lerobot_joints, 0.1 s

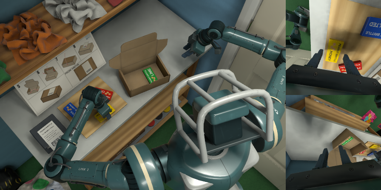R joints 87 57 -88 99 94 -62 -13, 531 -213 160, 29 38 -88, -80 60 -1, 34. L joints 46 51 -53 107 69 -88 -24, 442 225 45, 6 -16 -98, 94 34 0, 64. Torso joints 340. Base. Camera -180 341 1360, 42 -21 -88, -39 -92 3
{"right_j1.pos": 86.7, "right_j2.pos": 57.0, "right_j3.pos": -87.9, "right_j4.pos": 99.1, "right_j5.pos": 93.9, "right_j6.pos": -62.0, "right_j7.pos": -12.9, "right_grip.pos": 31, "left_j1.pos": 46.0, "left_j2.pos": 51.2, "left_j3.pos": -53.2, "left_j4.pos": 107.3, "left_j5.pos": 69.0, "left_j6.pos": -87.9, "left_j7.pos": -24.1, "left_grip.pos": 58, "t1.pos": 340.3, "forward.pos": 0.0, "left.pos": 0.0, "turn_left.pos": 0.0}

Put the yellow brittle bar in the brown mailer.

{"right_j1.pos": 86.7, "right_j2.pos": 57.0, "right_j3.pos": -87.9, "right_j4.pos": 99.1, "right_j5.pos": 93.9, "right_j6.pos": -62.0, "right_j7.pos": -12.9, "right_grip.pos": 31, "left_j1.pos": 44.7, "left_j2.pos": 50.3, "left_j3.pos": -54.1, "left_j4.pos": 106.0, "left_j5.pos": 67.4, "left_j6.pos": -86.1, "left_j7.pos": -24.5, "left_grip.pos": 55, "t1.pos": 340.4, "forward.pos": -0.2, "left.pos": 0.0, "turn_left.pos": 0.0}
